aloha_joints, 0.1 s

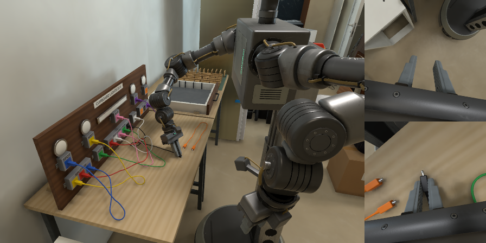R joints 65 9 -108 80 -57 3 16, 383 -22 837, -33 25 -91, 59 80 1, 12. L joints 67 124 -83 122 -66 17 29, 160 589 1102, 13 -22 -97, -88 -48 0, 32. Torso joints 886. Base. Camera 297 962 1572, 6 -87 -49, -100 -6 0
[1.175, 2.157, -1.453, 2.128, -1.144, 0.294, 0.515, 0.29, 1.140, 0.162, -1.889, 1.404, -0.988, 0.057, 0.273, 0.11, 0.886, 0.000, 0.000, 0.000]

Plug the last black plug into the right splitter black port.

[1.175, 2.157, -1.453, 2.129, -1.144, 0.294, 0.515, 0.29, 1.153, 0.170, -1.881, 1.426, -0.999, 0.057, 0.286, 0.00, 0.886, 0.000, 0.000, 0.000]
